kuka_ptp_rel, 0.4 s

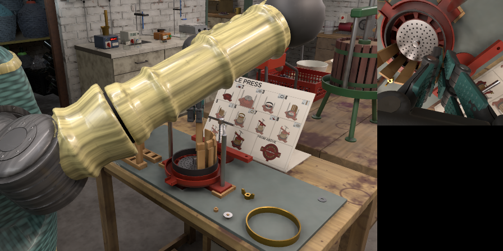R joints 119 33 58 103 -68 -71 -49, 738 -102 212, 0 0 -100, 95 31 0, 6. Torso joints 631. Base. Camera -211 -692 652, 77 50 -39, 55 -84 0

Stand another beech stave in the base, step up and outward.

PTP_REL {A1 -0.37, A2 -0.09, A3 -0.33, A4 -0.04, A5 -0.20, A6 0.43, A7 -0.18}
GRIP(0.1)
